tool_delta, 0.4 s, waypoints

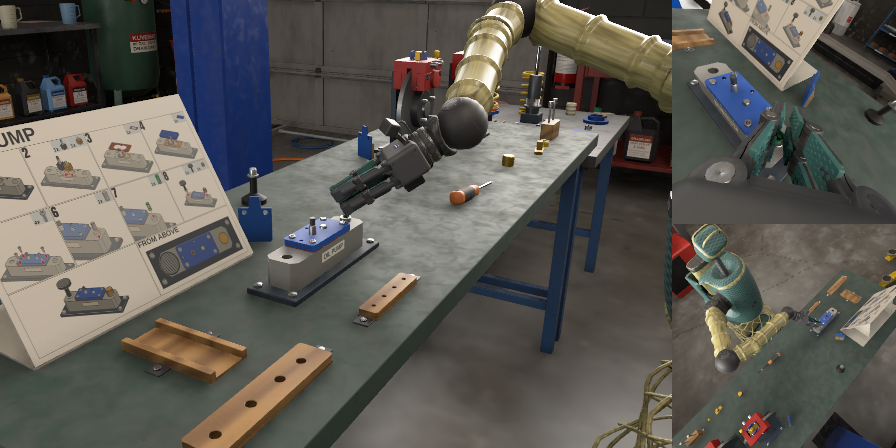R 19 353 1060, -84 54 -8, -9 0 100, 10. Camera 453, 0 36 93, 100 0 0

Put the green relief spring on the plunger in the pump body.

R498501501500500500497
